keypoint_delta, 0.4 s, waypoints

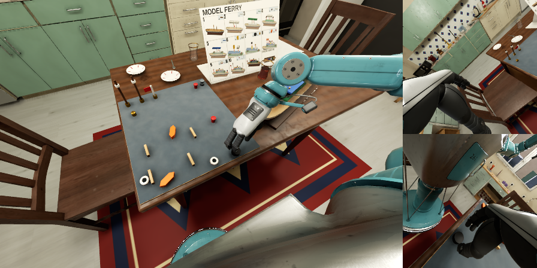R 123 374 236, 1 100 0, -82 0 -57, 42, tips 15 19 124, 24 75 125, 6 76 126. L -464 39 15, 0 100 0, 43 0 -90, 96, tips 15 12 123, 21 -106 124, 4 -106 125. Base. Head -26 54. Camera 439, 0 81 58, 100 0 0

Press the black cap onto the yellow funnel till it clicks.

R496519495500500504495499495t500500500i500500500m500500500 L500499500 B500500500 E501500
